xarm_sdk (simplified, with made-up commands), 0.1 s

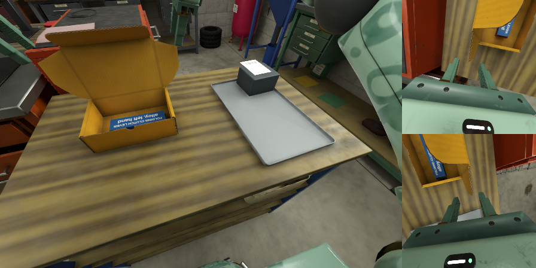R 693 -87 237, 22 23 -95, 97 2 23, 45. L 693 272 234, 24 -21 -95, -97 -1 -24, 45. Base. Head -16 50. Camera 220 -21 378, 62 -18 -77, -27 -96 0
right.set_servo_cartesian([692.9, -86.9, 237.2, 166.3, -12.5, 94.1])
right.set_gripper_position(346)
left.set_servo_cartesian([693.1, 272.2, 233.6, -165.6, -11.9, -92.6])
left.set_gripper_position(348)
base.move(0.0, 0.0, 0.0)
head.move(-16.0, 49.9)

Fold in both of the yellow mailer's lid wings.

right.set_servo_cartesian([695.9, -86.3, 237.1, 165.4, -12.2, 94.4])
left.set_servo_cartesian([692.7, 272.4, 234.0, -165.6, -12.0, -92.7])
base.move(-0.1, 0.2, 0.0)
head.move(-15.8, 50.0)
